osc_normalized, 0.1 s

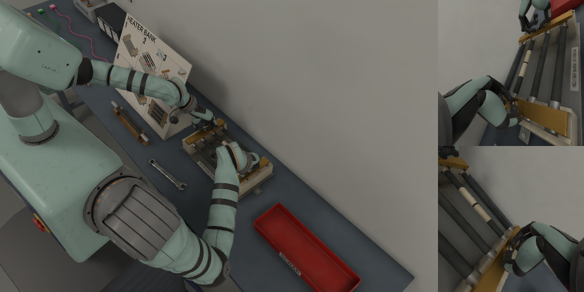R 450 -141 57, 0 0 -100, 100 -7 0, 5, tips 14 28 90, 15 54 91, 5 36 63. L 487 85 60, 0 0 -100, -72 70 0, 2, tips 15 -27 90, 16 -48 88, 5 -36 62. Base. Camera -108 -540 1011, 46 44 -77, 68 -74 -1

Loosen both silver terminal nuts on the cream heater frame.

[0.000, 0.000, 0.000, 0.002, -0.001, 0.104, 0.90, 0.000, 0.000, 0.000, 0.000, 0.000, 0.000, 0.000, 0.000, 0.000, -0.003, 0.003, -0.002, 0.004, 0.002, 0.089, 0.96, 0.000, 0.023, 0.000, 0.000, 0.000, 0.000, 0.000, 0.000, 0.000, 0.000, 0.000, 0.000]
